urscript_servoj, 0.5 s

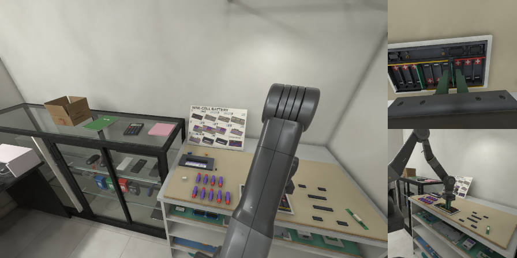R joints 10 43 96 0 41 -20, 500 -141 889, 0 0 -100, 17 -98 0, 14. Torso joints 486. Base. Camera -84 34 1552, 80 33 -50, 38 -93 0
servoj([0.1681, 0.7456, 1.6731, -0.0001, 0.7222, -0.3421])
rq_move(223)
set_torso([0.486])
set_base([0.000, 0.000, 0.0000])

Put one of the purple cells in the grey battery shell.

servoj([0.1459, 0.6972, 1.6819, 0.0010, 0.7634, -0.2689])
rq_move(130)
set_base([0.000, 0.000, 0.0004])
